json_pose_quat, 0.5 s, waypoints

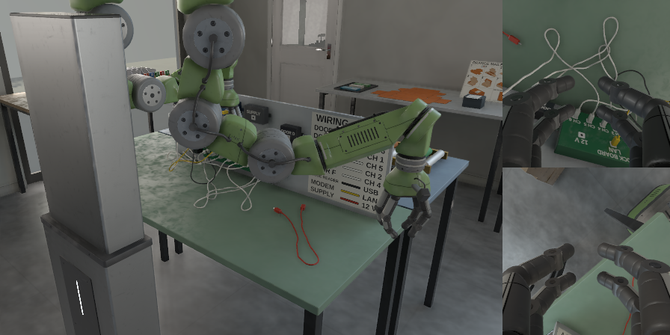R 353 -504 185, 0 0 -100, -72 70 0, 24, tips 19 -20 147, 18 20 147, -18 20 147, -18 -20 147. L 473 167 253, 0 1 -100, -37 93 1, 24, tips 19 20 146, 18 -20 146, -18 -20 146, -18 20 146. Base. Camera -490 -784 665, 70 61 -37, 65 -76 0
{"right": {"position": [0.353, -0.504, 0.185], "rotation": [0.001, -0.389, 0.921, 0.000], "gripper": 0.024, "thumb": [0.019, -0.020, 0.147], "index": [0.018, 0.020, 0.147], "middle": [-0.018, 0.020, 0.147], "ring": [-0.018, -0.020, 0.147]}, "left": {"position": [0.473, 0.167, 0.253], "rotation": [0.003, -0.188, 0.982, 0.005], "gripper": 0.024, "thumb": [0.019, 0.020, 0.146], "index": [0.018, -0.020, 0.146], "middle": [-0.018, -0.020, 0.146], "ring": [-0.018, 0.020, 0.146]}, "base": [0.000, 0.000, 0.000]}

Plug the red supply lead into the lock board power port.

{"right": {"rotation": [0.002, -0.389, 0.921, -0.001], "thumb": [0.019, -0.019, 0.146], "index": [0.018, 0.021, 0.147], "middle": [-0.018, 0.021, 0.146], "ring": [-0.018, -0.021, 0.146]}, "left": {"position": [0.438, 0.002, 0.185], "rotation": [0.003, -0.478, 0.878, 0.001], "thumb": [0.018, 0.020, 0.146], "index": [0.018, -0.021, 0.147], "middle": [-0.018, -0.021, 0.146], "ring": [-0.018, 0.021, 0.146]}, "base": [0.000, 0.000, -0.001]}
